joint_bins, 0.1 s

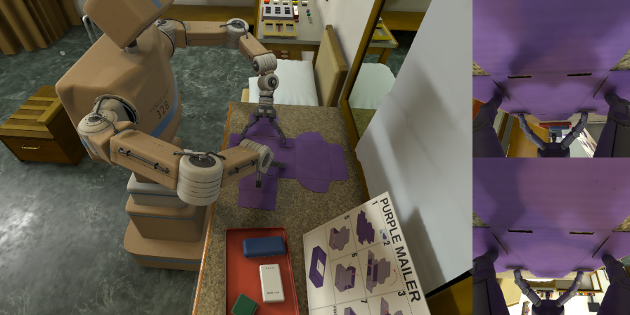R joints 98 30 -115 93 -31 17 -18, 441 -76 15, 3 61 -79, -100 5 0, 126, tips 0 -90 136, 0 88 138. L joints 90 24 -102 82 -44 19 -28, 447 43 15, -3 -61 -79, 100 -4 -1, 126, tips 0 90 136, 0 -86 138. Torso joints 378. Base. Camera 411 -737 785, -6 66 -75, 100 9 0

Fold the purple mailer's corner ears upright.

136 129 130 134 121 128 133 255 128 128 128 128 128 128 135 128 130 132 121 129 133 255 128 127 129 128 130 129 128 128 128 128
